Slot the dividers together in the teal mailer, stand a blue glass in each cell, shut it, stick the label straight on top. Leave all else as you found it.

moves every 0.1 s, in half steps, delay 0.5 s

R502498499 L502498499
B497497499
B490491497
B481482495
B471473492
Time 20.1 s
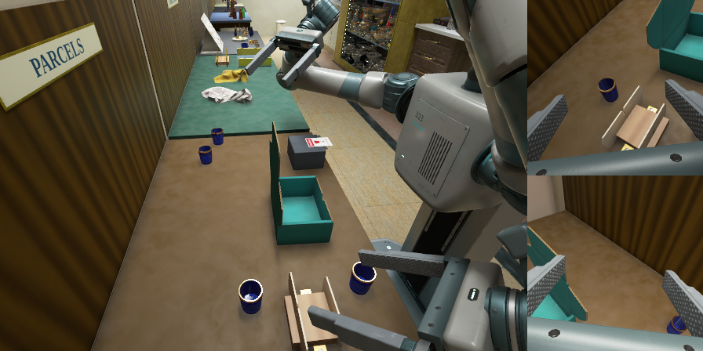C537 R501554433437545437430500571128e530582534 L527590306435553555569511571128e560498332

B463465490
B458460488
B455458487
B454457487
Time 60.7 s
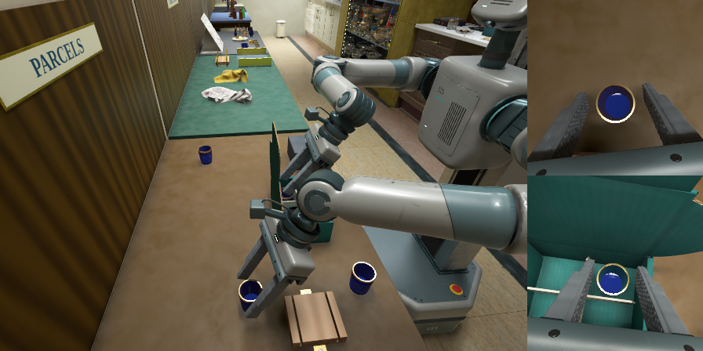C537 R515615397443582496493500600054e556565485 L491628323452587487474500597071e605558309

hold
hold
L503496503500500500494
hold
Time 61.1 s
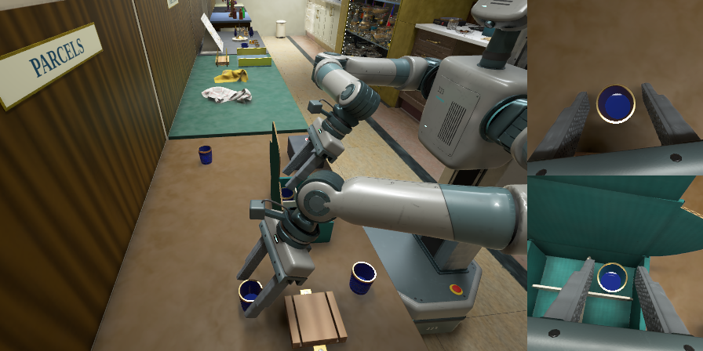C537 R516613397443582496493500600054e556563485 L491628323452587487474500597053e605558309

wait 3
L501494502
hold
L501494504
hold
hold
R506498547500500500518 L508464504
R510498592500498500500 L517434507e510474499
R512498629 L547416517500502500500e535466485
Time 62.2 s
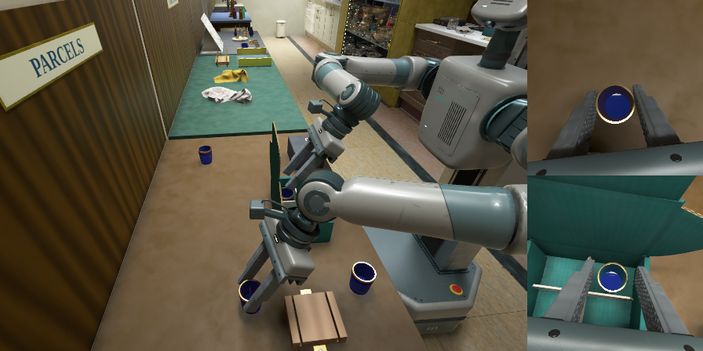C537 R516613397443582496493500600054e556563485 L491628323452587488474500597047e605558309

R513498642499496503500 L578418529500506500500e556472472
R510498641 L606430534500508500500e577482460
R501498640501496502500 L617438537500508500500e583490458
R480500633502496499500 L619442542499508498500e578492463
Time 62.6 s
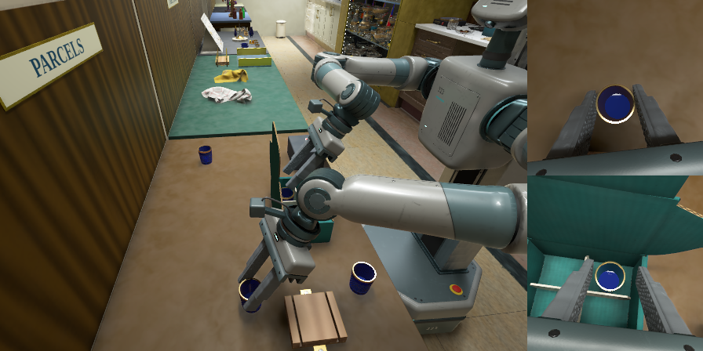C537 R517613400443582496493500600070e556563486 L491626323452587488474499597047e605558309

R453500625502496499500 L616446552499510498500e568492471
R419500601500496500500 L604450571501510497500
R394498572500496500500 L587458590501512497500
R376498545501496502500 L554472610501512497500
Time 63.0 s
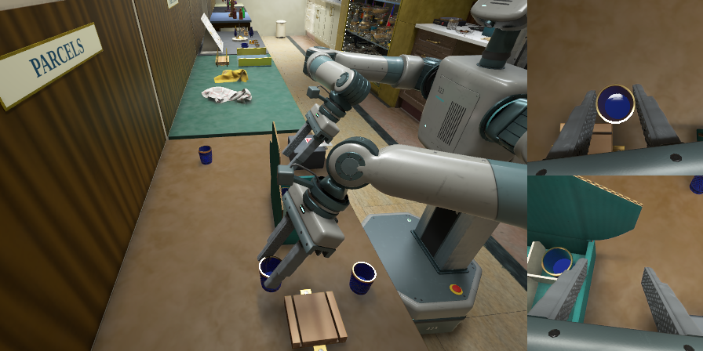C537 R518612422442581494491501600072e552563508 L503613328451586489477500597047e614553304

R366498529501496502500 L519486625499512498500
R362500524 L488500632499510498500e425460546
R363500526499496503500 L467508633500510500500e408460558
R364498530499496503500 L458514632502510499500e405464566
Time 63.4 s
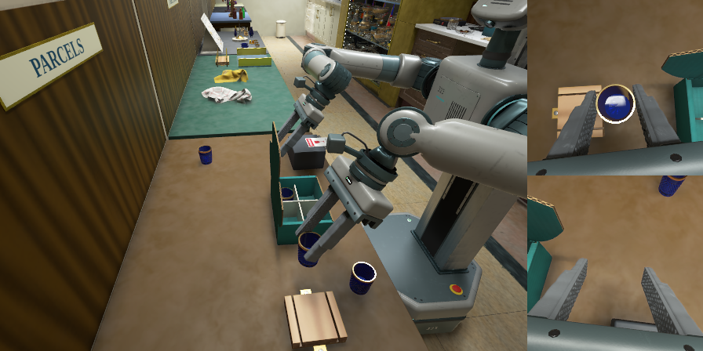C537 R507613443442581493488500599072e553565532 L523603339450586492483500599047e628551298

R365496533 L457514624502510499500e407472567
R366496535499496504500 L469510590
R367496537499496504500
R368498541499496504500 L496500518501502502500
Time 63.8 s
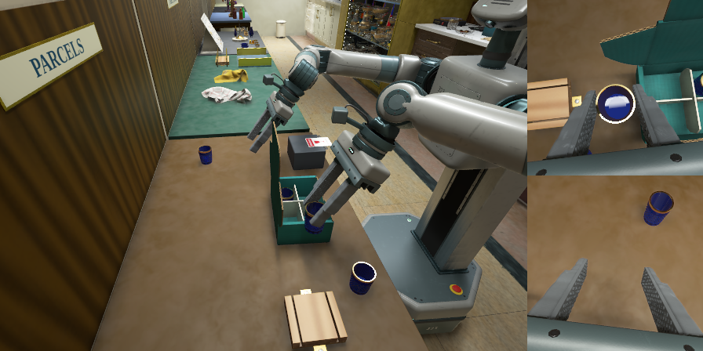C537 R487613446442581492486500599072e553567533 L524602356451587494488500599047e622547302

R377496538499496504500
R412498527
R452498515
hold
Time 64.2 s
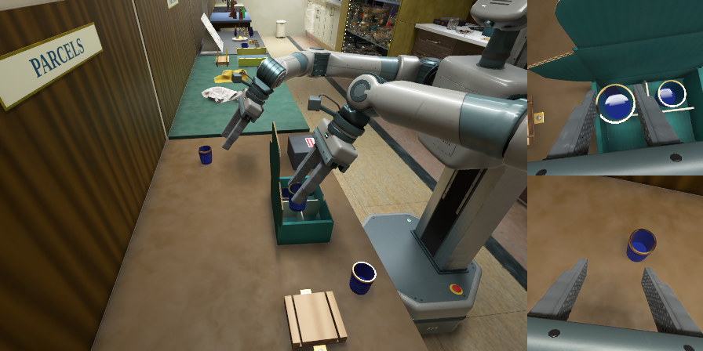C537 R464613452442581490484500599072e552568529 L517605375451587496493500600047e607541312

hold
hold
hold
hold
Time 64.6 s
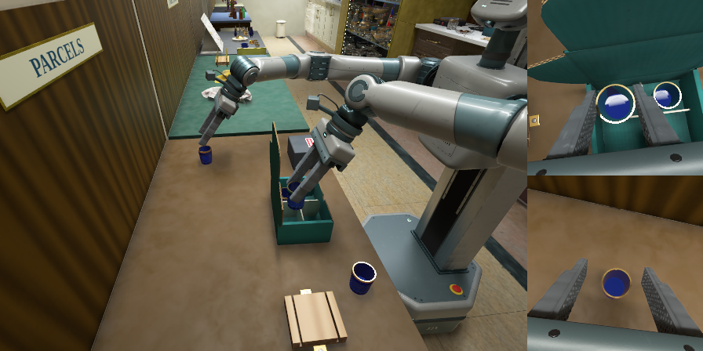C537 R445613457441580489482500598072e551569519 L517605376450587497494500600047e606541313

hold
hold
L502498499
hold
hold
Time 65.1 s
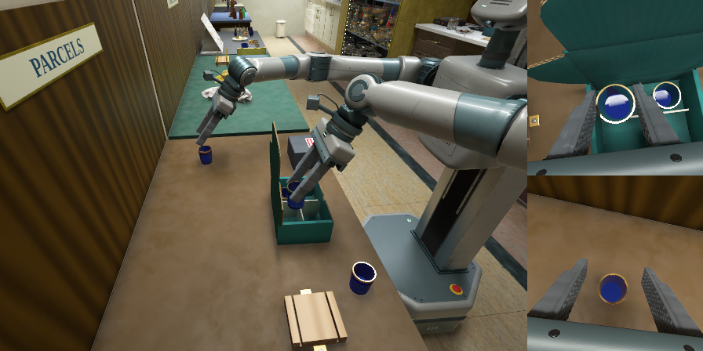C537 R444613458441580489482500598072e551570518 L517605376450587497494500600047e606541313

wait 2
L493516505
L485538505
L482564504
L489578504
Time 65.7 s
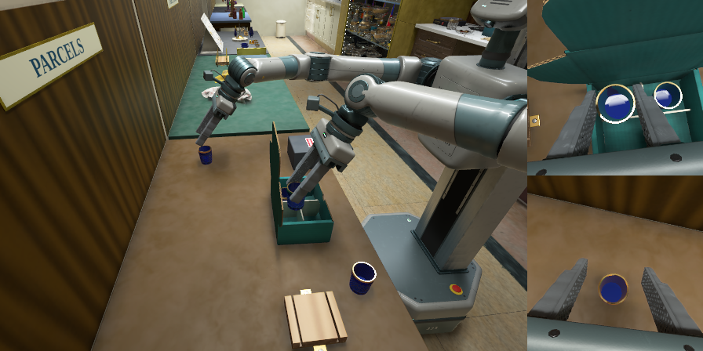C537 R444613458440580489482500598072e551570518 L517605375450587497494500600047e606542313

L497582503499500503500e478536504
L501578502e482534502
L503564503e485528501
L503544501
L503524501
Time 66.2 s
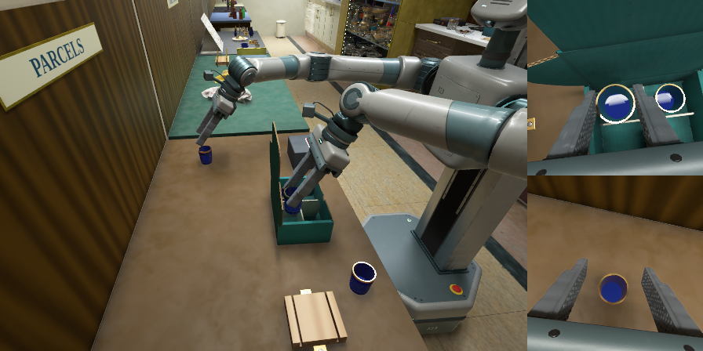C537 R444613458440580489482500598072e551570518 L515610376451587497493500600047e604544314

hold
hold
hold
hold
